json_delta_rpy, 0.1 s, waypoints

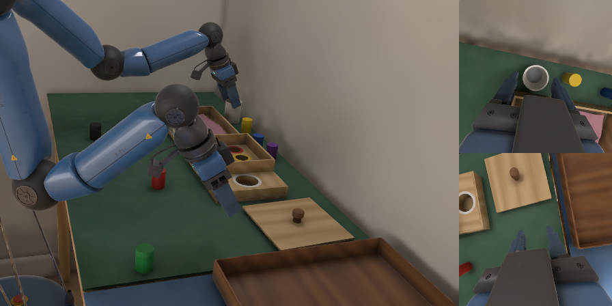R 490 -374 89, 50 0 -86, 1 -100 0, 45. L 740 299 67, 40 2 -91, 5 -100 0, 70. Base. Camera 156 -1178 563, 35 85 -39, 94 -33 11

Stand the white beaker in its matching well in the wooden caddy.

{"right": {"position": {"x": 0.4, "y": 0.3, "z": -1.2}, "rotation": {"roll": -0.2, "pitch": 0.2, "yaw": 0.4}}, "left": {"position": {"x": 7.0, "y": 0.8, "z": -14.9}, "rotation": {"roll": 0.2, "pitch": -0.3, "yaw": -0.4}}, "base": {"forward": -0.1, "left": 0.0, "turn_left": 0.0}}
